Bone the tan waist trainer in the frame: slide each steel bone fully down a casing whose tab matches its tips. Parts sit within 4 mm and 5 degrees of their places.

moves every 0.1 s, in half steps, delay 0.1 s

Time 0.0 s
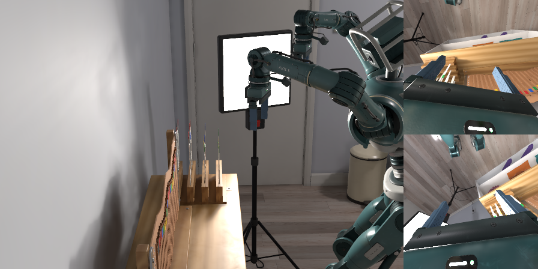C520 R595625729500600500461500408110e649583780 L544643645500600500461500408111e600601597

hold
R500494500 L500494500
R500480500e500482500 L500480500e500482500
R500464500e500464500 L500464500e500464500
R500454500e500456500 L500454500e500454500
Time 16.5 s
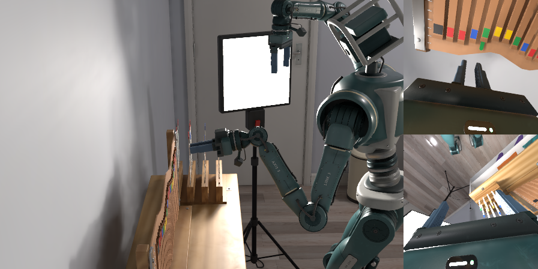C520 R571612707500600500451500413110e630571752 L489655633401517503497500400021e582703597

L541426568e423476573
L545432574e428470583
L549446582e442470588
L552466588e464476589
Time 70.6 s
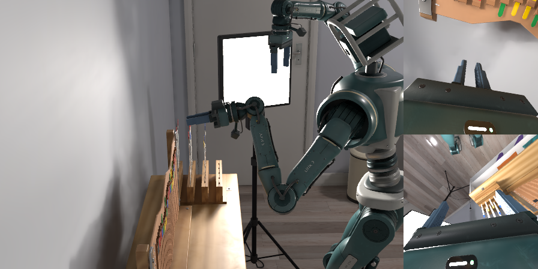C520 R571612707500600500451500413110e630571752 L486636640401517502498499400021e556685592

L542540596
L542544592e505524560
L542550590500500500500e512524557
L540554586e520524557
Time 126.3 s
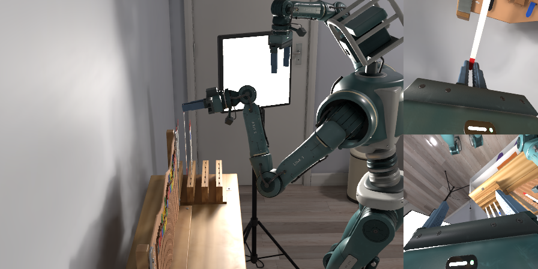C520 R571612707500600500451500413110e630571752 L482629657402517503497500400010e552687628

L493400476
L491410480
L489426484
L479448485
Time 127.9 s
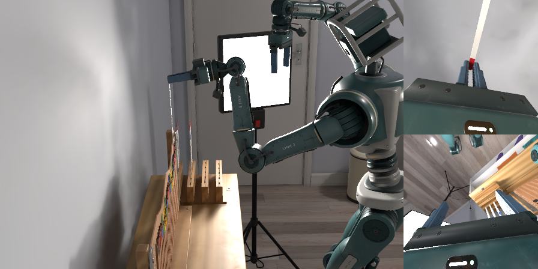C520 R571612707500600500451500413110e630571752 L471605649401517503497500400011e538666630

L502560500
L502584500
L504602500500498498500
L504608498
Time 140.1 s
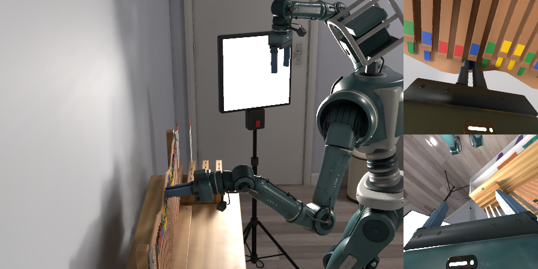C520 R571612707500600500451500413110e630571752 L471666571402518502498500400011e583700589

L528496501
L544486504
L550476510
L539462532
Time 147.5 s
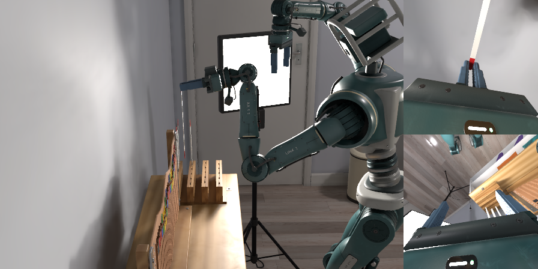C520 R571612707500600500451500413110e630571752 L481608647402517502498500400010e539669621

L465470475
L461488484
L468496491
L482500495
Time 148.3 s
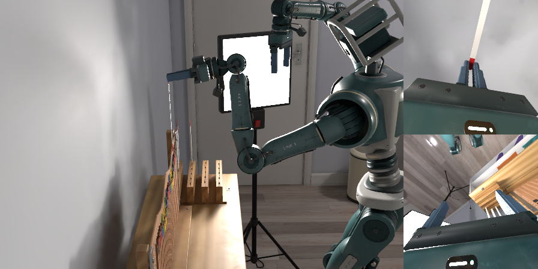C520 R571612707500600500451500413110e630571752 L471601641402517502498500400010e535662619

L500518502
L500524500
L500530500
L500542500500500500509e517534481
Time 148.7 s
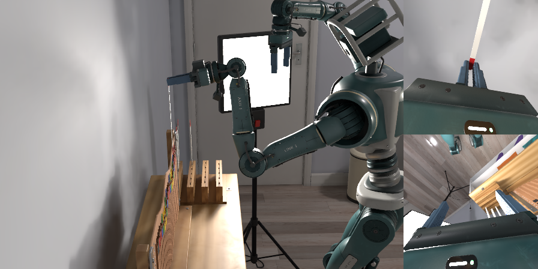C520 R571612707500600500451500413110e630571752 L471604641402517502498500400011e537665618

L500560500
L502584500
L504602500
L504608500
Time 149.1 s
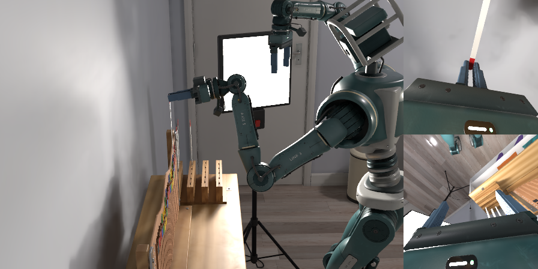C520 R571612707500600500451500413110e630571752 L472620641402517503497500400011e543676614

L504608500
L504606500
L504604500
L502590500
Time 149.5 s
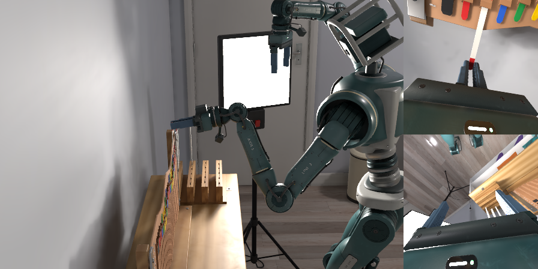C520 R571612707500600500451500413110e630571752 L473643641402517503497500400011e557691608

L502574500
L502552500e535518485
L502538500
L502528500
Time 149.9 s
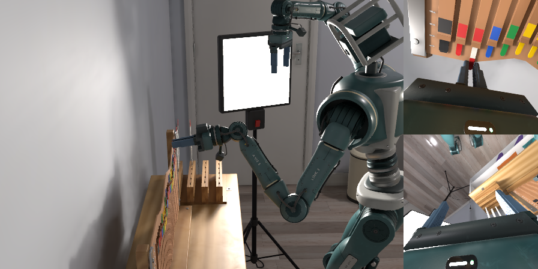C520 R571612707500600500451500413110e630571752 L473657641402517503497500400011e569699605

L502526500
L502526500
L500524500
hold
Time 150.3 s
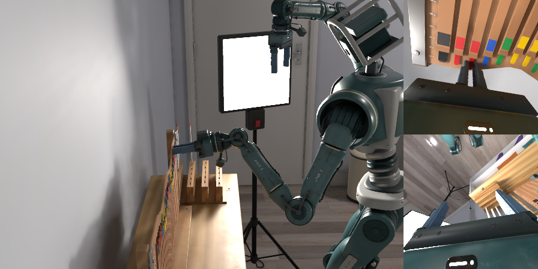C520 R571612707500600500451500413110e630571752 L473662641401517503497500400011e573701604

hold
hold
L514498501500500500510
L528494501
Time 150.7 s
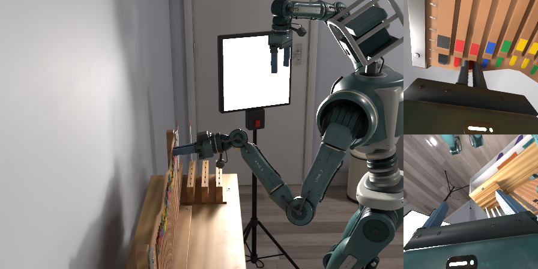C520 R571612707500600500451500413110e630571752 L474663641402517503497500400013e573701604

L544486504
L550476510
L543456530
L528438549
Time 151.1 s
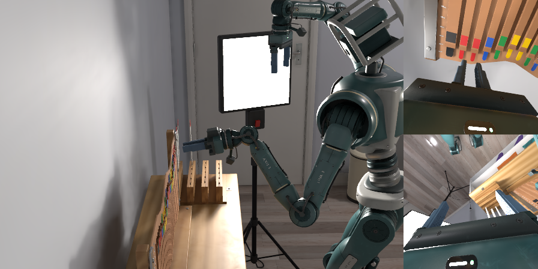C520 R571612707500600500451500413110e630571752 L483659642402517503497500400021e576702604

L517428565
L511424573
L509426578
L509430582e442450584
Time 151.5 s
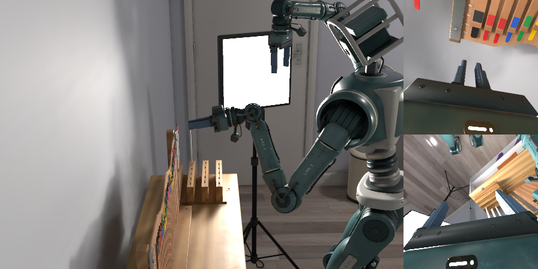C520 R571612707500600500451500413110e630571752 L486643657402517502498500400021e564698619

L510436589
L512446593
L512462599
L512480603500500500500
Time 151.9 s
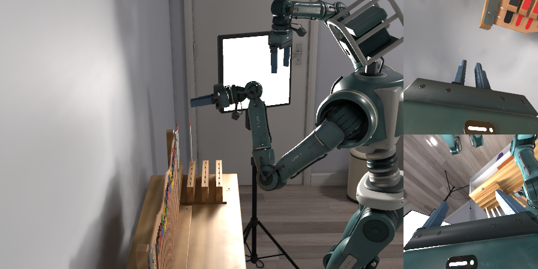C520 R571612707500600500451500413110e630571752 L489631676402517502498500400021e555687637

L510504604
L510522604e516486551
L510542597e520496537
L508556590e525504531
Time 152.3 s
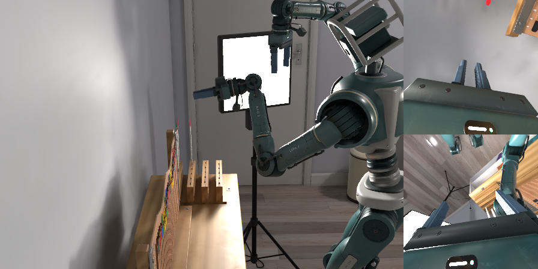C520 R571612707500600500451500413110e630571752 L491632699402517502498500400021e556682652

L508568584e527510525
L509574580
L507580574500500500500
L507580570
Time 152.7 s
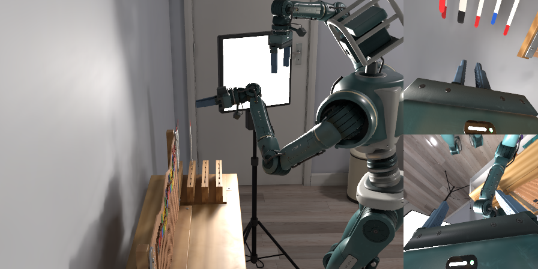C520 R571612707500600500451500413110e630571752 L493648717402517502498500400021e562683658

L505582566
L503580560
L498568552
L488552542
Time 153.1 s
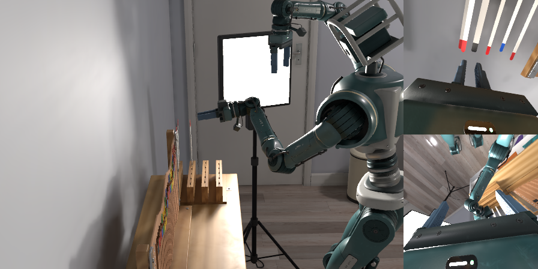C520 R571612707500600500451500413110e630571752 L494665731401517502498500400021e567684663

L473530523
L462514510
L464502502
L476500501
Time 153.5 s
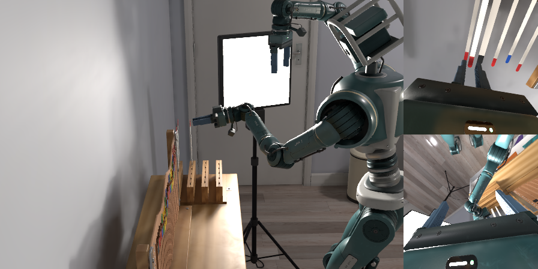C520 R571612707500600500451500413110e630571752 L487671735401517502498500400021e567680666

L488500499
L496500500
hold
hold
L500500500500500500479
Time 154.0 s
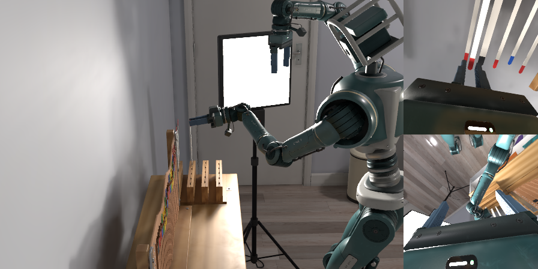C520 R571612707500600500451500413110e630571752 L485671735402517502498500400021e566679667

hold
hold
hold
hold
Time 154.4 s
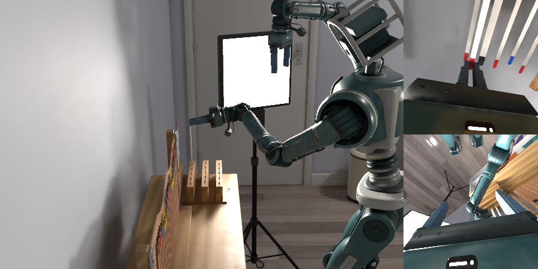C520 R571612707500600500451500413110e630571752 L485671735402517502498500400011e566679666

hold
L500492500
L500478500
L500454500
L500426502e484472511
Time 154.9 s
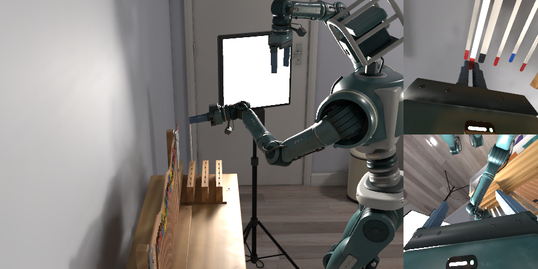C520 R571612707500600500451500413110e630571752 L485667735402517502498500400010e565678667

L500406500
L500398498
L501406488
L503426472
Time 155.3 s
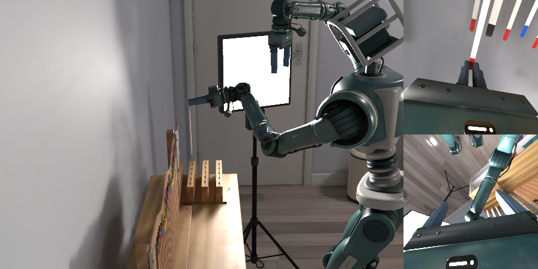C520 R571612707500600500451500413110e630571752 L485647735402517502498500400010e562671670

L502452448
L501474420
L502490400
L502498394e485548431
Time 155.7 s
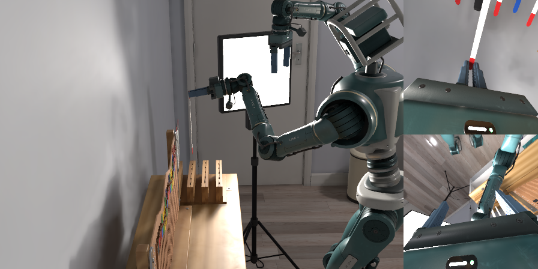C520 R571612707500600500451500413110e630571752 L486638722402517502498500400010e559673666

L503500390
L503502390
L503502390
L501500390
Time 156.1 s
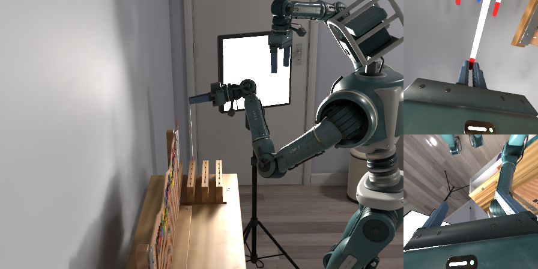C520 R571612707500600500451500413110e630571752 L486638698402517502498500400010e557683651

L501500388
L499502390e497524424
L495502392
L493500392
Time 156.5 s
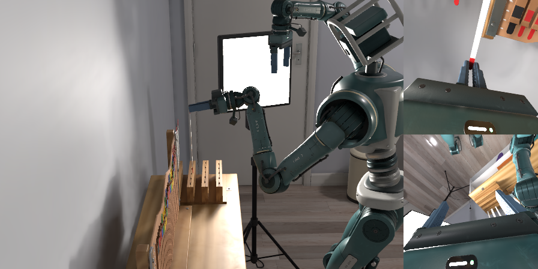C520 R571612707500600500451499413110e630571752 L487638674402517502498500400010e557689636

L493500392
L493500392
L493500392500500500500
L493500392e513506420
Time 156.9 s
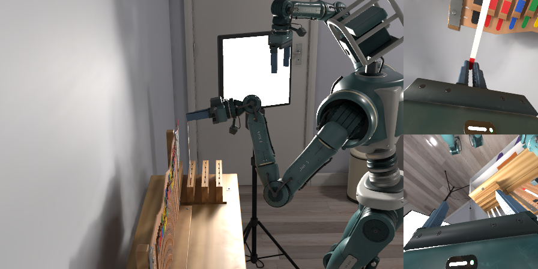C520 R571612707500600500451500413110e630571752 L485638651402517502498500400010e558693620

L491500392e517502421
L489498391
L489494391
L488488395
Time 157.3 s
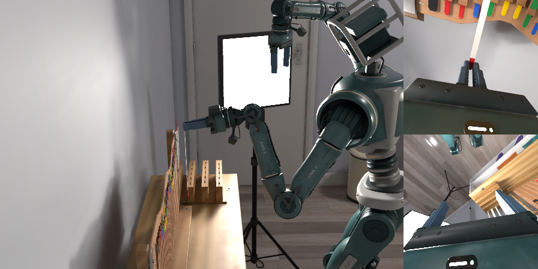C520 R571612707500600500451499413110e630571752 L483638627402518502497500400010e562694603

L488470401
L490444413
L491424428
L493412436
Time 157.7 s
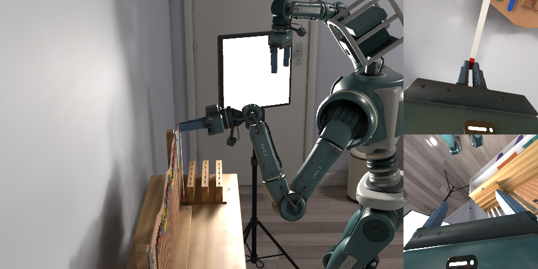C520 R571612707500600500451500413110e630571752 L480629607402518502498500400010e562689592

L494410442
L494410444
L490416448
L488430455
